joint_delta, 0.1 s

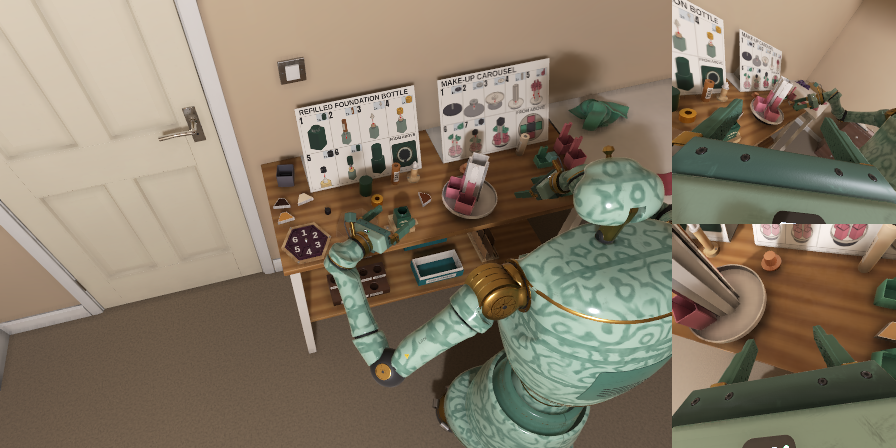R joints 48 41 -46 126 62 -94 -118, 531 -139 99, 60 28 -75, 44 -90 2, 78. L joints -8 50 40 113 -70 81 -66, 426 361 263, 51 -86 -7, -80 -51 31, 110. Torso joints 236. Base. Camera -335 668 1338, 58 -11 -80, -25 -97 -5

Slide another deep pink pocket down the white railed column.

R470562545480481570472500 L500500500500500500500500 B500500500
